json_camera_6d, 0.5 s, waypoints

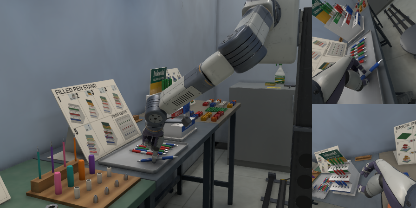R 268 -142 1665, -38 69 -62, -85 0 52, 30, tips 15 24 124, 24 69 126, 7 69 125, -10 40 66, -22 39 60. L -4 192 1105, -14 97 18, -7 17 -98, 6, tips 15 -32 124, 15 -62 126, 6 -44 70, -10 -40 62, -21 -39 57. Base. Camera 1221, -1 -99 -17
{"right": {"position": [0.268, -0.142, 1.665], "rotation": [-0.356, -0.727, -0.587, -0.853, -0.004, 0.522], "gripper": 0.030, "thumb": [0.015, 0.024, 0.124], "index": [0.024, 0.069, 0.126], "middle": [0.007, 0.069, 0.125], "ring": [-0.010, 0.040, 0.066], "little": [-0.022, 0.039, 0.060]}, "left": {"position": [-0.004, 0.192, 1.105], "rotation": [0.988, 0.148, -0.041, -0.067, 0.173, -0.983], "gripper": 0.006, "thumb": [0.015, -0.032, 0.124], "index": [0.015, -0.062, 0.126], "middle": [0.006, -0.044, 0.070], "ring": [-0.010, -0.040, 0.062], "little": [-0.021, -0.039, 0.057]}, "base": [0.000, 0.000, 0.000]}

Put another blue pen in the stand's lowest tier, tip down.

{"right": {"position": [0.267, -0.142, 1.665], "rotation": [-0.356, -0.727, -0.587, -0.853, -0.004, 0.522], "gripper": 0.031, "thumb": [0.015, 0.023, 0.125], "index": [0.024, 0.069, 0.125], "middle": [0.007, 0.069, 0.125], "ring": [-0.010, 0.040, 0.066], "little": [-0.021, 0.039, 0.060]}, "left": {"position": [-0.010, 0.194, 1.105], "rotation": [0.862, -0.487, -0.138, -0.062, 0.169, -0.984], "gripper": 0.005, "thumb": [0.015, -0.034, 0.124], "index": [0.016, -0.059, 0.126], "middle": [0.007, -0.043, 0.074], "ring": [-0.010, -0.040, 0.066], "little": [-0.022, -0.039, 0.059]}, "base": [0.000, 0.000, 0.000]}
